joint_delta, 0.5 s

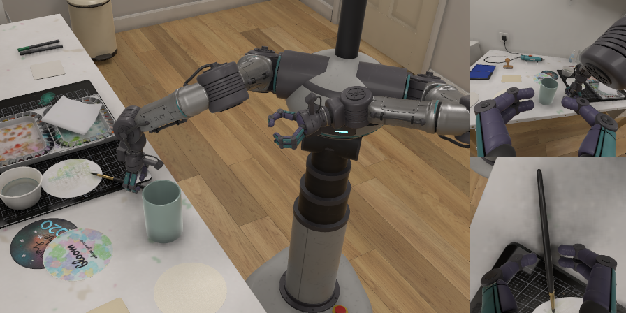R joints 113 0 -59 100 -111 58 95, 277 -399 12, 0 0 -100, 100 -5 0, 21, tips 0 -17 84, 8 16 85, -8 16 85. L joints 115 27 85 128 30 37 5, 301 -97 248, 48 -85 -20, -85 -51 11, 27, tips 0 20 84, 8 -19 85, -8 -19 85. Torso joints 229. Camera 1152 76 881, -75 -21 -62, -29 96 2

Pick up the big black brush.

R489506510499512488492501t500500500i500499500m500499500 L422506554451350404479501t500500500i500500500m500500500
